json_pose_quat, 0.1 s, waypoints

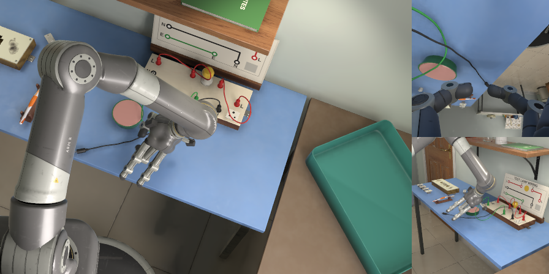R 456 -179 87, 9 60 -80, -99 14 0, 24, tips 0 -25 158, 30 124 157, 0 22 160, -30 124 157. Base. Camera -126 -244 1410, 42 -9 -90, 1 -99 11
{"arm": {"position": [0.456, -0.179, 0.087], "rotation": [0.241, -0.621, 0.716, 0.207], "gripper": 0.024, "thumb": [0.000, -0.025, 0.158], "index": [0.030, 0.124, 0.157], "middle": [0.000, 0.022, 0.160], "ring": [-0.030, 0.124, 0.157]}, "base": [0.000, 0.000, 0.000]}

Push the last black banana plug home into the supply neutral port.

{"arm": {"position": [0.448, -0.136, 0.084], "rotation": [0.198, -0.698, 0.649, 0.228]}}
